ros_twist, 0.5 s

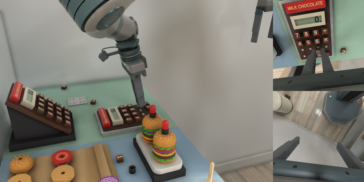R 317 -307 201, 0 0 -100, 0 100 0, 128. L 363 348 55, -7 -19 -98, 95 -31 0, 17. Base. Camera -257 807 460, 74 -52 -43, -58 -81 0

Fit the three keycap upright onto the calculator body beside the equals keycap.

right_twist: {linear: {x: 0.000, y: 0.000, z: 0.000}, angular: {x: 0.00, y: 0.00, z: 0.00}}
right_gripper: {position: 0.128}
left_twist: {linear: {x: 0.000, y: 0.003, z: -0.027}, angular: {x: 0.00, y: 0.00, z: 0.00}}
left_gripper: {position: 0.000}
cmd_vel: {linear: {x: 0.000, y: 0.000}, angular: {z: 0.000}}
